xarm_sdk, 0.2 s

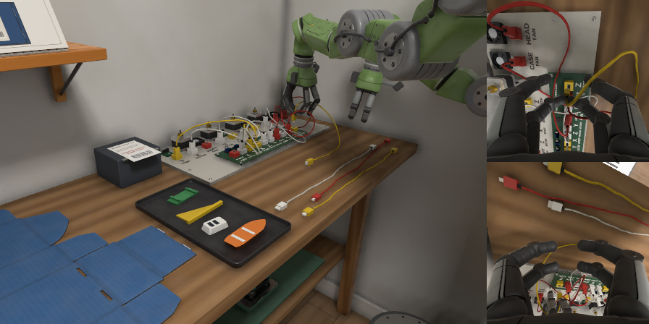R 403 -185 88, 12 12 -99, -34 94 7, 27, tips 18 -22 131, 18 21 131, -18 21 131, -18 -21 131. L 597 -162 83, 9 -9 -99, -100 1 -9, 48, tips 19 31 147, 18 -33 146, -18 -10 143, -18 6 142. Base. Camera -28 831 416, 60 -69 -41, -75 -66 1
right.set_servo_cartesian([403.1, -184.8, 88.1, 175.9, 8.7, -160.8])
right.set_gripper_position(181)
right.move_thumb(17.9, -21.7, 131.2)
right.move_index(18.4, 21.1, 130.7)
right.move_middle(-18.4, 21.4, 130.7)
right.move_ring(-18.4, -21.3, 130.9)
left.set_servo_cartesian([596.6, -162.0, 82.7, -175.0, -4.8, -91.2])
left.set_gripper_position(324)
left.move_thumb(18.6, 31.2, 146.6)
left.move_index(18.4, -32.8, 146.2)
left.move_middle(-18.4, -9.7, 143.1)
left.move_ring(-18.4, 6.3, 141.7)
base.move(0.0, 0.0, 0.0)

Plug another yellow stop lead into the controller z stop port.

right.set_servo_cartesian([403.2, -184.7, 88.2, 175.9, 8.7, -160.8])
right.move_thumb(17.9, -21.7, 130.5)
right.move_index(18.4, 21.8, 130.4)
right.move_middle(-18.4, 21.5, 130.6)
right.move_ring(-18.4, -20.4, 131.1)
left.set_servo_cartesian([594.4, -162.1, 82.9, -175.0, -4.9, -91.2])
left.set_gripper_position(326)
left.move_thumb(18.5, 31.6, 146.5)
left.move_index(18.4, -33.1, 146.2)
left.move_middle(-18.4, 6.8, 134.5)
left.move_ring(-18.4, -11.1, 131.5)
